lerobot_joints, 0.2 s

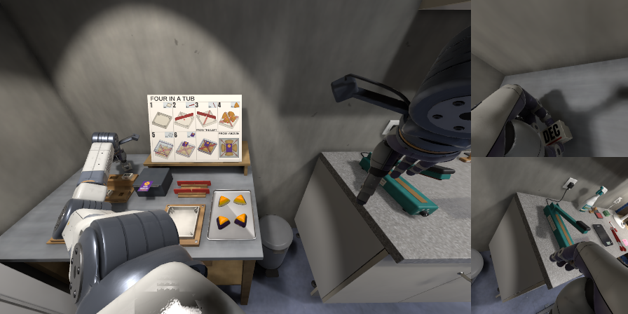R joints 116 14 -80 107 -98 100 -88, 449 43 331, 0 0 -100, 100 0 0, 96, tips 15 -12 123, 21 106 124, 4 106 125, -13 107 122, -28 104 102. L joints -33 54 76 63 32 -70 22, 122 904 37, 0 0 -100, -7 -100 0, 11, tips 15 -27 124, 16 -63 125, 6 -44 71, -10 -41 63, -21 -40 58. Torso joints 683. Base. Camera 109 64 550, 55 59 -60, 73 -68 0
{"right_j1.pos": 116.4, "right_j2.pos": 14.0, "right_j3.pos": -79.9, "right_j4.pos": 107.1, "right_j5.pos": -97.7, "right_j6.pos": 100.1, "right_j7.pos": -88.4, "right_grip.pos": 100, "right_thumb_x.pos": 14.9, "right_thumb_y.pos": -12.0, "right_thumb_z.pos": 123.1, "right_index_x.pos": 21.1, "right_index_y.pos": 105.6, "right_index_z.pos": 124.2, "right_middle_x.pos": 3.9, "right_middle_y.pos": 106.3, "right_middle_z.pos": 125.3, "right_ring_x.pos": -12.5, "right_ring_y.pos": 106.7, "right_ring_z.pos": 121.6, "right_little_x.pos": -28.1, "right_little_y.pos": 104.4, "right_little_z.pos": 102.2, "left_j1.pos": -32.7, "left_j2.pos": 54.4, "left_j3.pos": 75.5, "left_j4.pos": 62.7, "left_j5.pos": 32.3, "left_j6.pos": -69.8, "left_j7.pos": 22.3, "left_grip.pos": 12, "left_thumb_x.pos": 15.1, "left_thumb_y.pos": -27.2, "left_thumb_z.pos": 124.2, "left_index_x.pos": 15.9, "left_index_y.pos": -62.8, "left_index_z.pos": 125.1, "left_middle_x.pos": 6.2, "left_middle_y.pos": -44.0, "left_middle_z.pos": 71.3, "left_ring_x.pos": -9.6, "left_ring_y.pos": -40.5, "left_ring_z.pos": 63.2, "left_little_x.pos": -20.9, "left_little_y.pos": -39.7, "left_little_z.pos": 57.6, "t1.pos": 683.4, "forward.pos": 0.0, "left.pos": 0.0, "turn_left.pos": 0.0}

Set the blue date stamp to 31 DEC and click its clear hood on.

{"right_j1.pos": 116.5, "right_j2.pos": 14.1, "right_j3.pos": -79.9, "right_j4.pos": 107.3, "right_j5.pos": -97.6, "right_j6.pos": 100.1, "right_j7.pos": -88.4, "right_grip.pos": 100, "right_thumb_x.pos": 14.9, "right_thumb_y.pos": -12.0, "right_thumb_z.pos": 123.1, "right_index_x.pos": 21.1, "right_index_y.pos": 105.6, "right_index_z.pos": 124.3, "right_middle_x.pos": 3.9, "right_middle_y.pos": 106.3, "right_middle_z.pos": 125.3, "right_ring_x.pos": -12.6, "right_ring_y.pos": 106.7, "right_ring_z.pos": 121.6, "right_little_x.pos": -28.1, "right_little_y.pos": 104.4, "right_little_z.pos": 102.2, "left_j1.pos": -36.6, "left_j2.pos": 54.7, "left_j3.pos": 81.2, "left_j4.pos": 67.4, "left_j5.pos": 34.0, "left_j6.pos": -75.1, "left_j7.pos": 21.2, "left_grip.pos": 0, "left_thumb_x.pos": 16.6, "left_thumb_y.pos": -45.2, "left_thumb_z.pos": 119.2, "left_index_x.pos": 18.3, "left_index_y.pos": -47.0, "left_index_z.pos": 119.8, "left_middle_x.pos": 6.2, "left_middle_y.pos": -44.0, "left_middle_z.pos": 68.4, "left_ring_x.pos": -9.6, "left_ring_y.pos": -40.5, "left_ring_z.pos": 61.3, "left_little_x.pos": -20.4, "left_little_y.pos": -40.0, "left_little_z.pos": 56.0, "t1.pos": 683.6, "forward.pos": 0.0, "left.pos": 0.0, "turn_left.pos": 0.0}
